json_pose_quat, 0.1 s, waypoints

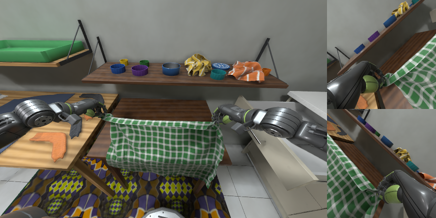R 488 -164 976, 28 15 -95, 84 45 31, 0, tips 17 43 124, 23 56 125, 6 52 126, -13 49 122, -28 50 109. L 428 380 976, 31 -6 -95, -94 14 -32, 0, tips 21 -57 119, 20 -71 125, 4 -43 122, -13 -54 121, -28 -56 109. Base. Head 10 40. Camera 104 16 1342, 75 13 -64, 17 -98 0
{"right": {"position": [0.488, -0.164, 0.976], "rotation": [0.080, 0.508, 0.847, 0.137], "gripper": 0.000, "thumb": [0.017, 0.043, 0.124], "index": [0.023, 0.056, 0.125], "middle": [0.006, 0.052, 0.126], "ring": [-0.013, 0.049, 0.122], "little": [-0.028, 0.050, 0.109]}, "left": {"position": [0.428, 0.380, 0.976], "rotation": [0.101, -0.642, 0.749, -0.127], "gripper": 0.000, "thumb": [0.021, -0.057, 0.119], "index": [0.020, -0.071, 0.125], "middle": [0.004, -0.043, 0.122], "ring": [-0.013, -0.054, 0.121], "little": [-0.028, -0.056, 0.109]}, "base": [0.000, 0.000, 0.000], "head": [0.176, 0.699]}

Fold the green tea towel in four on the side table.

{"right": {"position": [0.523, -0.156, 0.950], "rotation": [0.095, 0.505, 0.843, 0.157], "thumb": [0.019, 0.075, 0.107], "index": [0.020, 0.040, 0.118], "middle": [0.005, 0.041, 0.121], "ring": [-0.012, 0.049, 0.122]}, "left": {"position": [0.463, 0.388, 0.949], "rotation": [0.113, -0.641, 0.745, -0.144], "thumb": [0.019, -0.073, 0.109], "index": [0.020, -0.054, 0.121], "middle": [0.005, -0.041, 0.120]}, "head": [0.178, 0.699]}
